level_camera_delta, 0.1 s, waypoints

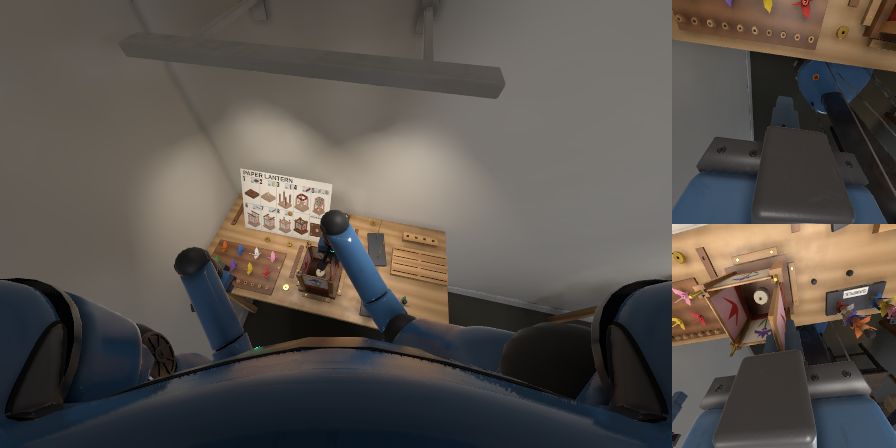R -5 725 319, 0 100 0, 98 0 -22, 8. L -359 749 220, 0 100 0, 96 0 -28, 0. Base. Camera 965, 0 84 54, 100 0 0

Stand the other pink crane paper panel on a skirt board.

R500505499500500500492 L501501500501500500501 B500500500
